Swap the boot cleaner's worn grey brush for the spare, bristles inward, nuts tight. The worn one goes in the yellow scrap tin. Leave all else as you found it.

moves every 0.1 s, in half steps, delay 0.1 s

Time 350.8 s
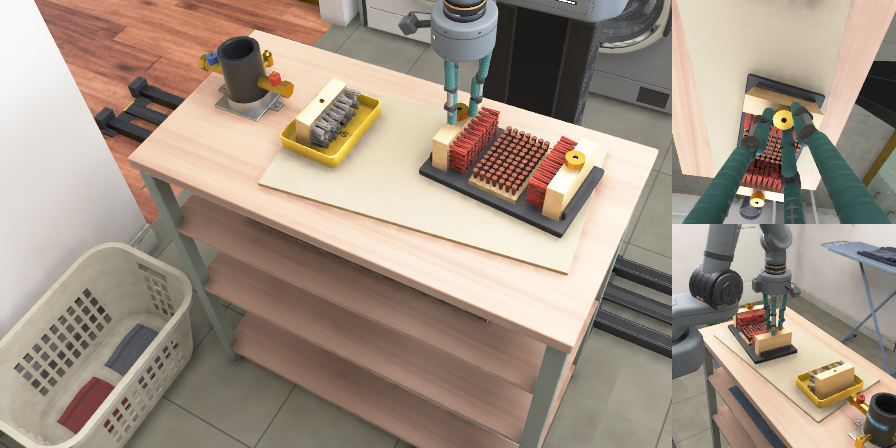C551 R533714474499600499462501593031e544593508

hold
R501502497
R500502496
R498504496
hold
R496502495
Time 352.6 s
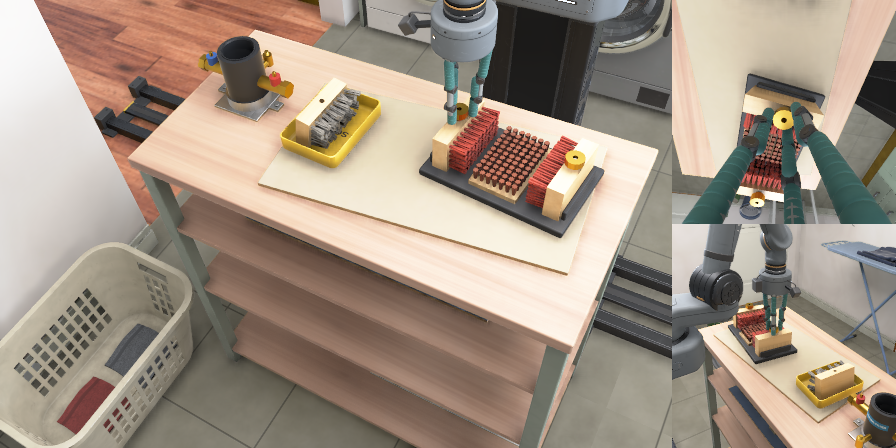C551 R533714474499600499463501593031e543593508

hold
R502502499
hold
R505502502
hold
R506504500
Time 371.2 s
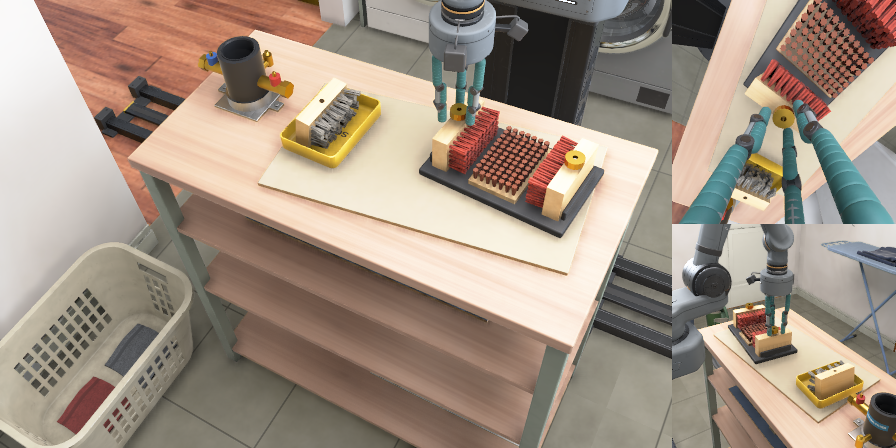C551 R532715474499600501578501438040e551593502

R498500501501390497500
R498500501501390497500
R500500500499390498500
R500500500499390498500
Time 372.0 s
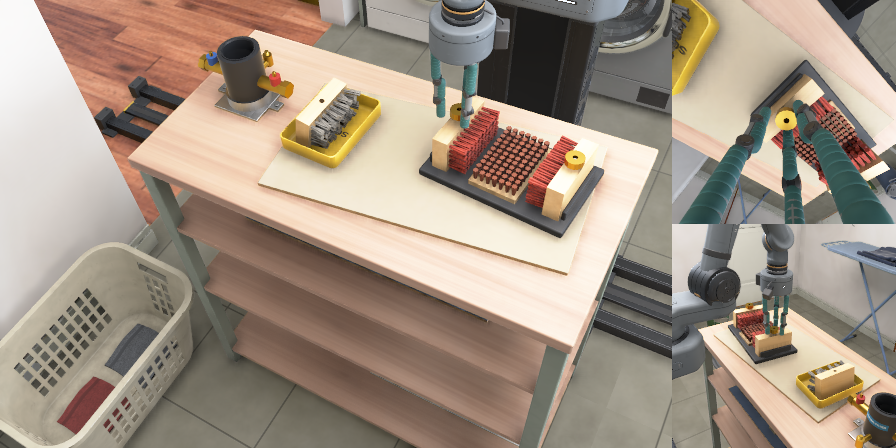C551 R532715474499600501553500585040e546593505

R498500501501392497500
R500500500501400497500
R502500499499412498486
R500500500499444498500
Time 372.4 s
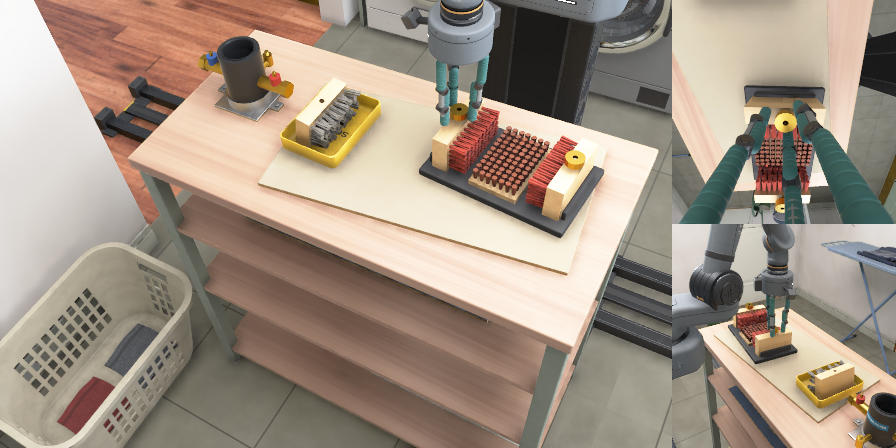C551 R532715474499600501478499598039e543594507

R500500500500478500500
hold
hold
hold
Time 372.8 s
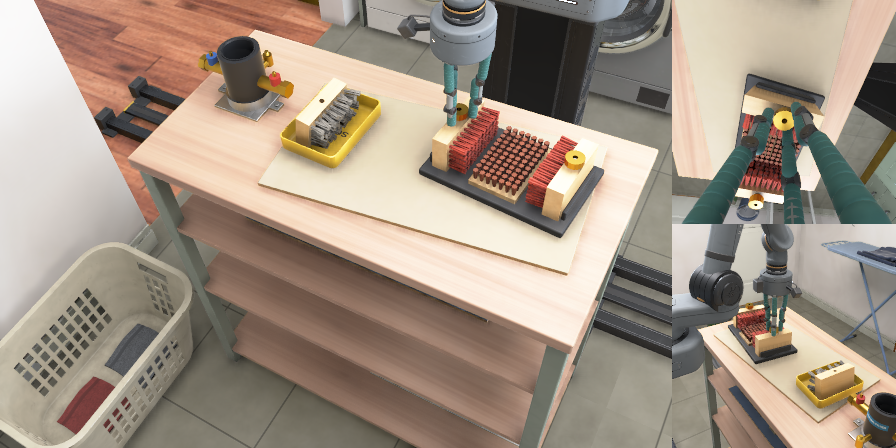C551 R533715474500600501461499592031e542594507

R494500500500504500500
R493500499500530500500
R493500499501564502500
R493500499499590503500
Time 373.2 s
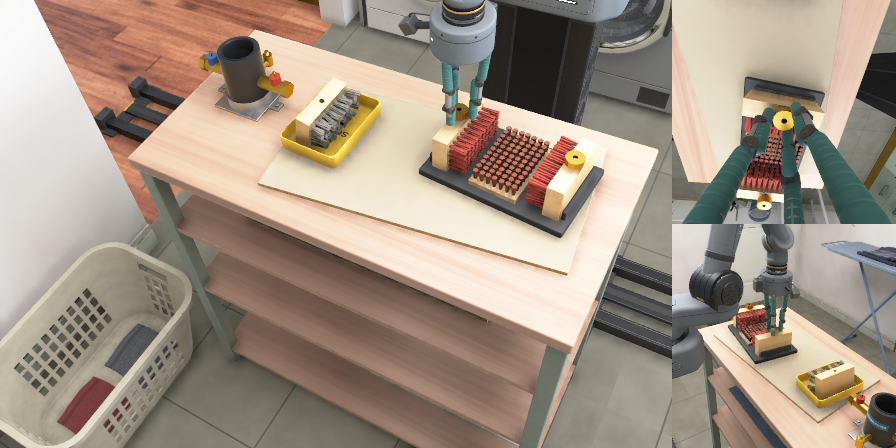C551 R533715474500600501476499597031e542594507

R493500499499606503500
R493500499502612504500
R493500499502612504500
R493500499500614504500
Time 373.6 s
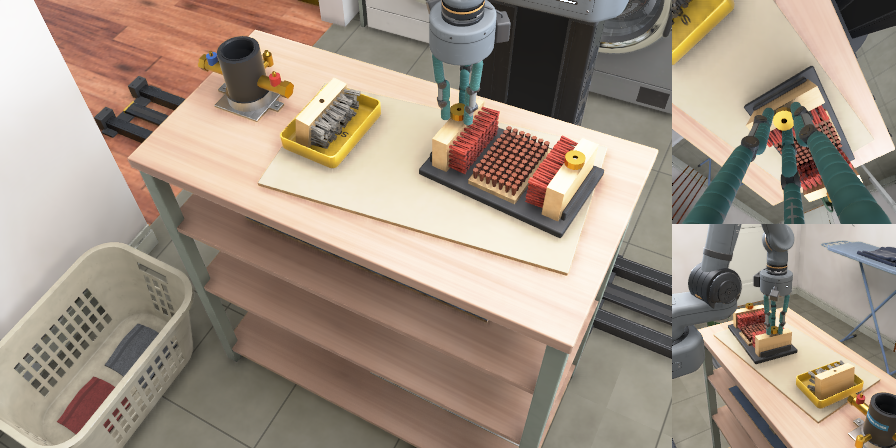C551 R533715474500600501551499586031e544593506

R493500499500614504500
R493500499501612502500
R493500499501614502500
R493500499502614504500
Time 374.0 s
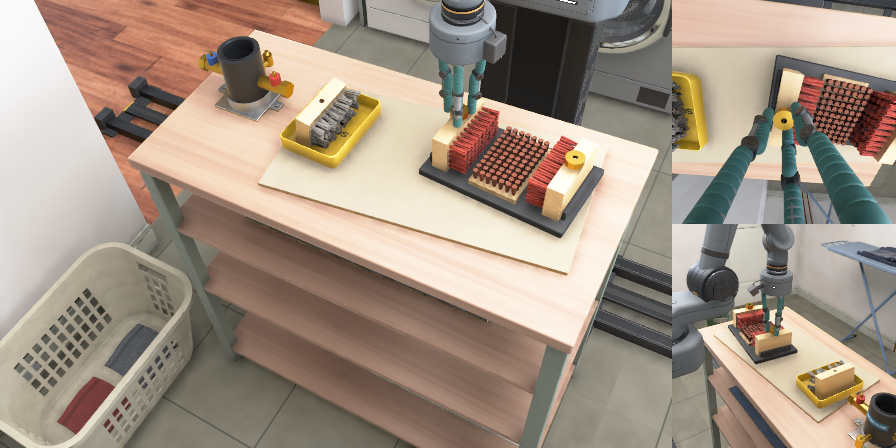C551 R533715474501600501598499521031e546593504

R493500499502614504500
R493500499500614504500
R493500499500614504500
R493500499502612504500
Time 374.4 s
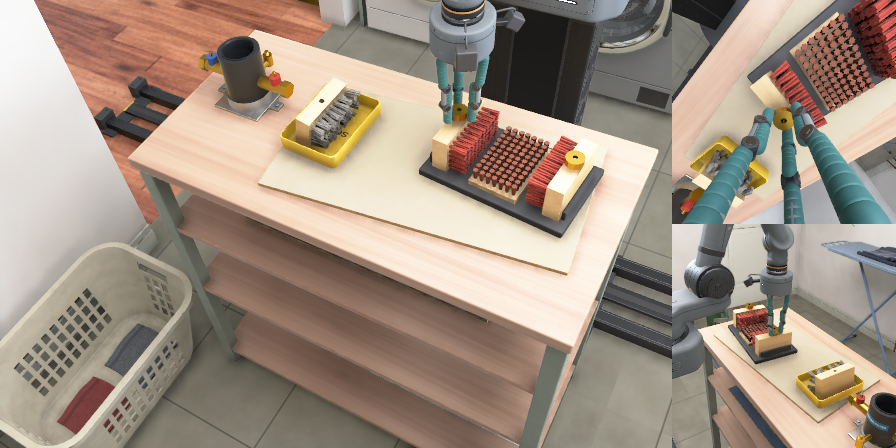C551 R533715474500600501580500441031e549593503

R493500499501612502500
R494500500499614503500
R496500500500616504500
R496500500502614504500
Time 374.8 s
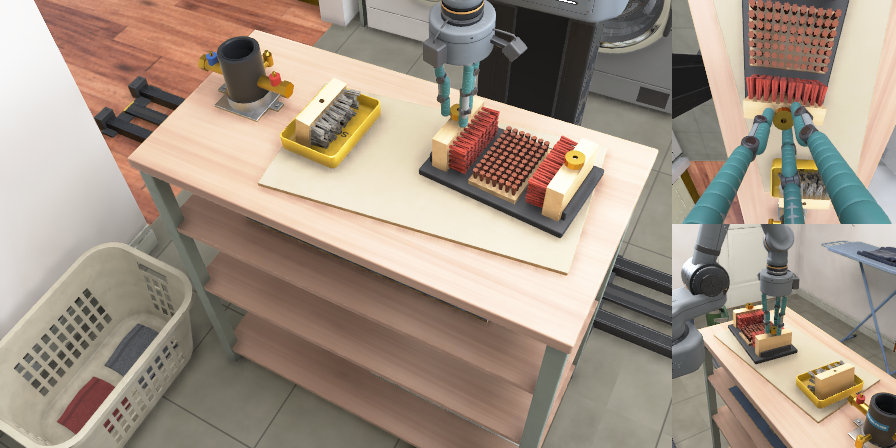C551 R533715474501600500510500401031e552593502

R496500500502614504500
R496500500500614504500
R496500500500614504500
R496500500501612502500
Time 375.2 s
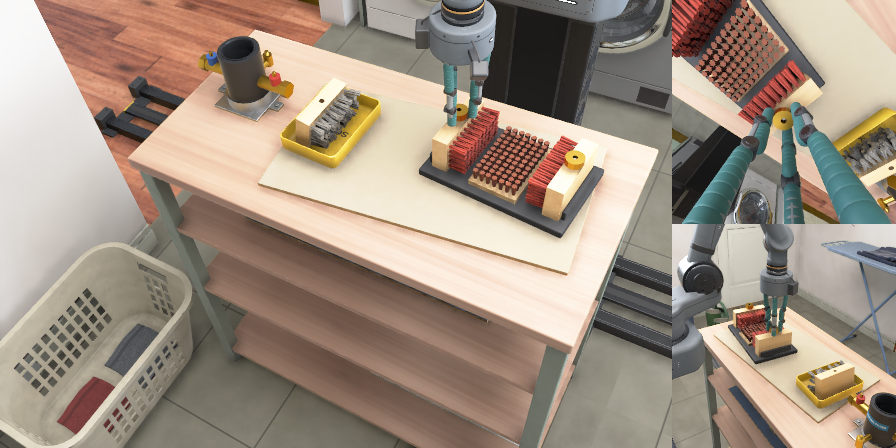C551 R533715474500600500432500426031e555594500

R495500498501612502500
R495500498502604504500
R495500498502590504500
R495500498501558502500
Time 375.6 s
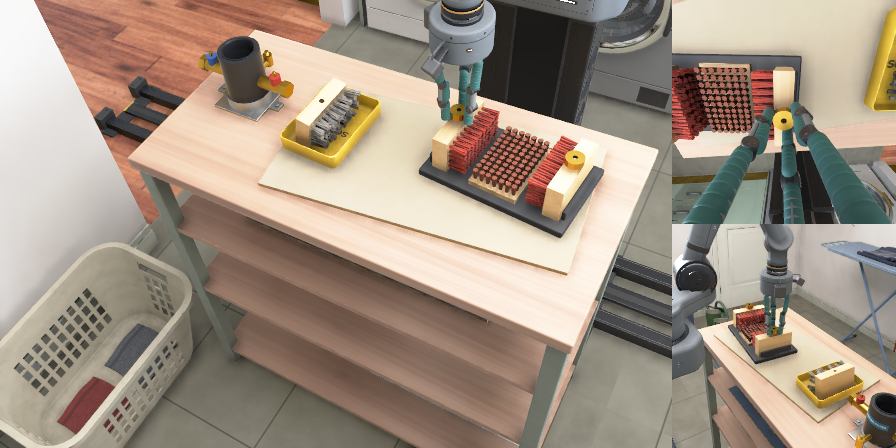C551 R532715474500600501400500496031e557595499

R495500498501524502500
hold
hold
R499500498500500500500
hold
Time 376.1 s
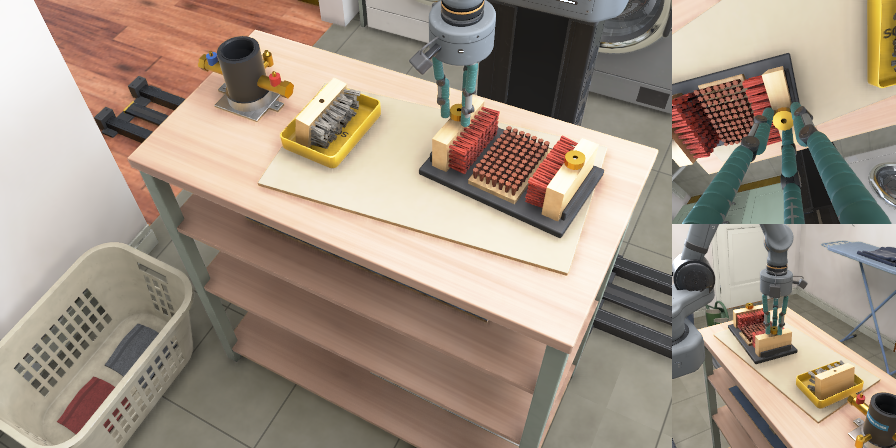C551 R532715474500600501401500513030e558595499

hold
hold
R500500500500500500500
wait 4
R500500500500500500510
R500500500500500500509
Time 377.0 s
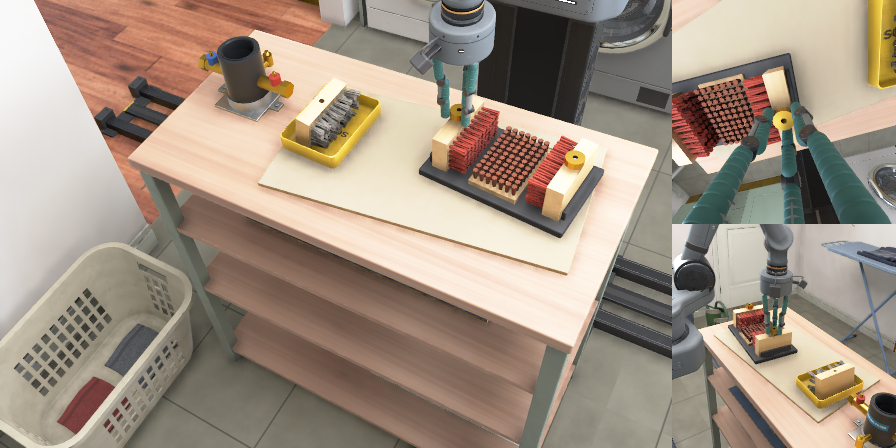C551 R532715474500600501401500512030e558595499

hold
hold
R500500500501486502500
R497500499501454502500
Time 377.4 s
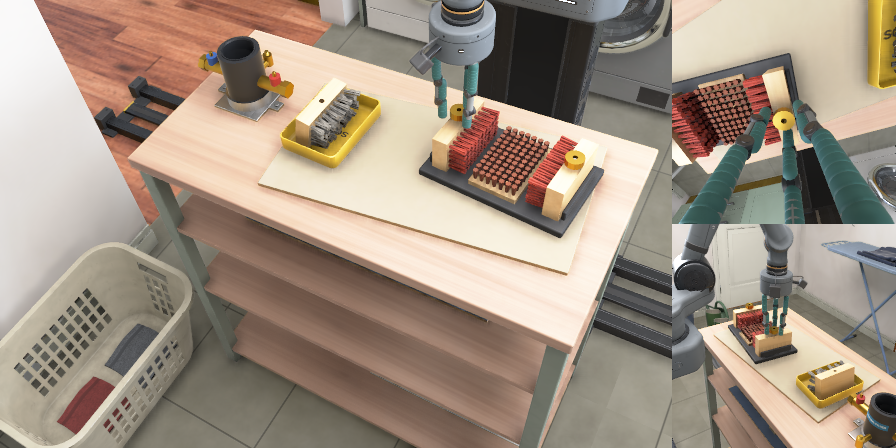C551 R532715474500600501401500512040e558595499

R497500499500424500500
R497500499499402498500
R498500501499392498500
R498500501499390498500
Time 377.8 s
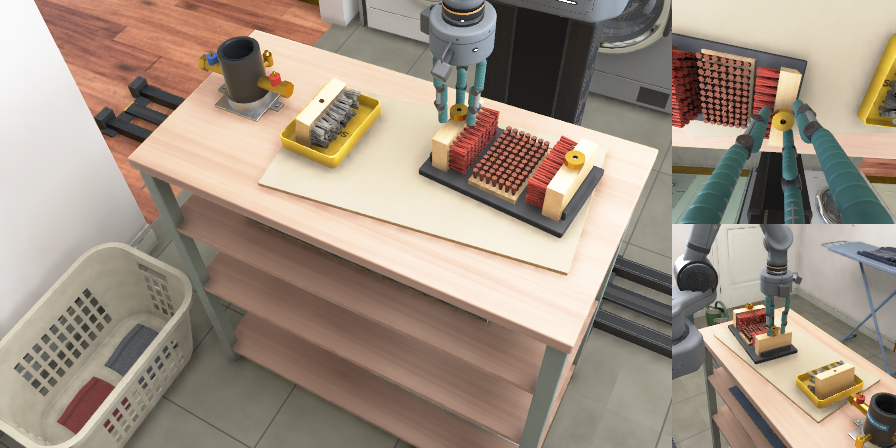C551 R532715474499600501408500461040e557594500

R500500500499390498500
R500500500499390498500
R500500500501390497500
R498500501501390497500
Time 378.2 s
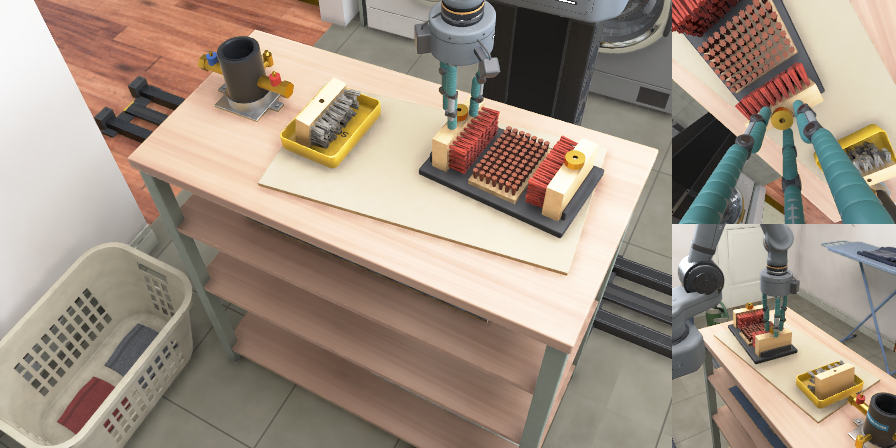C551 R532715474499600500467500406040e554594501

R498500501499390498500
R500500500499390498500
R500500500499390498500
R500500500499390498500
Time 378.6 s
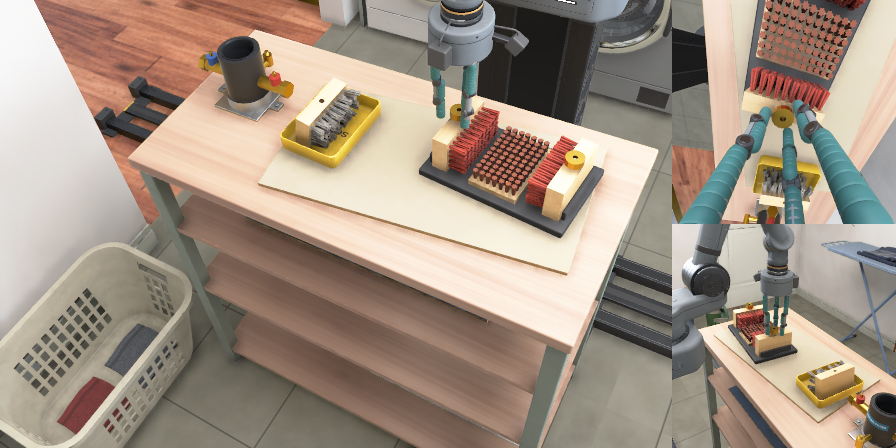C551 R532715474499600501548501412040e552593502

R500500500499392498500
R500500500501390497500
R500500500501390497500
R500500500499390498500
